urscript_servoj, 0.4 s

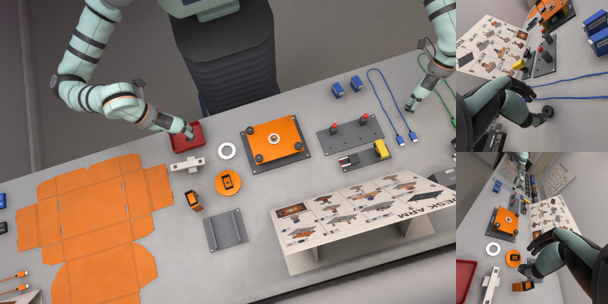R joints 36 56 -14 121 109 -100 24, 425 -199 243, -1 -1 -100, 53 85 -1, 30, tips 13 18 105, 18 61 105, 4 60 105. L joints 26 72 -36 69 134 -62 -55, 461 476 52, 0 0 -100, -65 76 0, 35, tips 13 -16 104, 18 -63 105, 4 -63 105. Torso joints 281. Base. Camera 854 -46 1124, -36 -5 -93, 26 95 -15
servoj([0.6276, 0.9703, -0.2521, 2.1103, 1.9036, -1.7392, 0.4216]) # right
rq_move(161) # right
set_thumb([0.013, 0.018, 0.105]) # right
set_index([0.018, 0.061, 0.105]) # right
set_middle([0.004, 0.060, 0.105]) # right
servoj([0.4497, 1.2577, -0.6204, 1.2017, 2.3403, -1.0735, -0.9660]) # left
rq_move(145) # left
set_thumb([0.013, -0.016, 0.104]) # left
set_index([0.018, -0.063, 0.105]) # left
set_middle([0.004, -0.063, 0.105]) # left
set_torso([0.281])
set_base([0.000, 0.000, 0.0000])

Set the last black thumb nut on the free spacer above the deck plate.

rq_move(159) # right
set_thumb([0.013, 0.017, 0.105]) # right
set_index([0.018, 0.061, 0.106]) # right
servoj([0.4645, 1.1935, -0.6640, 1.1157, 2.3405, -1.0518, -1.0396]) # left
rq_move(171) # left
set_thumb([0.013, -0.021, 0.104]) # left
set_index([0.018, -0.058, 0.105]) # left
set_middle([0.004, -0.059, 0.105]) # left
set_base([0.000, 0.000, -0.0001])
